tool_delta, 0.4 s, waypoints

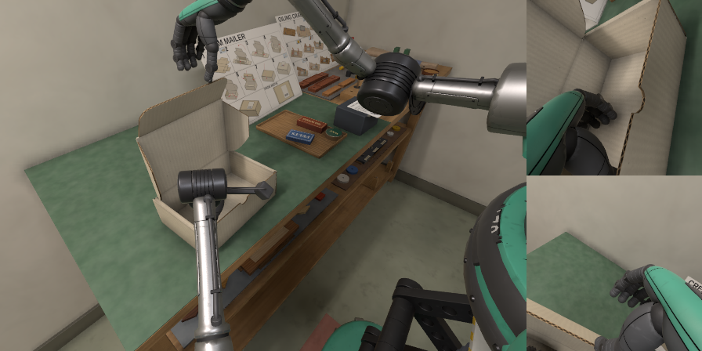R -133 169 514, -19 98 -8, -79 -10 61, 56, tips 15 11 124, 21 83 125, 4 82 125, -13 83 121, -27 85 109. L -121 460 393, -16 99 0, 11 1 -99, 70, tips 13 -3 124, 20 -87 125, 4 -88 125, -12 -89 121, -28 -91 108. Base. Camera 477, -1 65 76, 100 1 0

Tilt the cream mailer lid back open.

R497491517507496502506t500496500i500502500m500503500r500503500l500503500 L501504521499501500497t502496500i501500501m500500500r500500500l500499500 B500500500
